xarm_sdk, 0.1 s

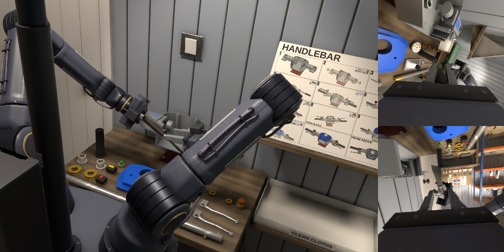R 458 -52 223, 12 97 -23, -99 13 0, 36. L 478 16 219, 16 -86 -49, 29 -43 85, 21. Base. Camera -473 -458 850, 81 31 -50, 40 -91 9
right.set_servo_cartesian([457.7, -51.9, 223.4, 179.6, 76.8, -97.7])
right.set_gripper_position(281)
left.set_servo_cartesian([478.4, 16.4, 218.6, 119.7, 10.5, 16.2])
left.set_gripper_position(161)
base.move(0.0, 0.0, 0.0)

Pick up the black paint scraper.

right.set_servo_cartesian([461.9, -31.7, 218.6, 176.2, 76.9, -100.5])
left.set_servo_cartesian([478.7, 16.9, 218.6, 119.6, 10.5, 16.2])
left.set_gripper_position(3)
